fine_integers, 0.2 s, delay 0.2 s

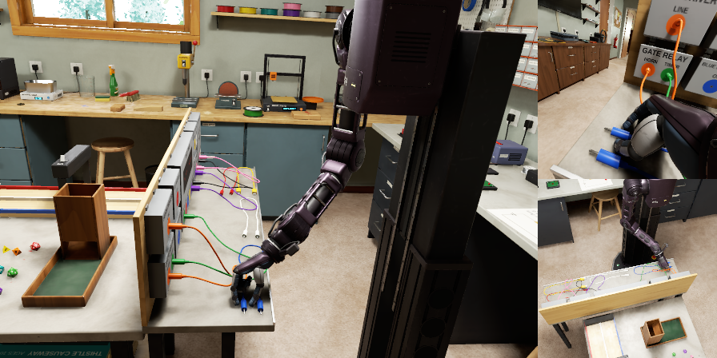R 326 83 13, 11 49 -86, 99 -6 9, 11, tips 13 23 104, 13 56 106, 6 36 62, -8 34 55, -18 33 50. Base. Camera 360 808 611, -9 -92 -38, -100 8 6
32551,8285,1320,-20030,-19254,-6229,1066,1319,2292,10393,1296,5595,10572,566,3641,6248,-832,3374,5544,-1780,3294,5016,0,0,0

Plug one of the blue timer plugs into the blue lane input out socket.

32515,8351,865,-20106,-19158,-6280,1091,1265,2260,10408,1319,5598,10490,563,3634,6250,-834,3372,5549,-1724,3304,4946,0,-1,0
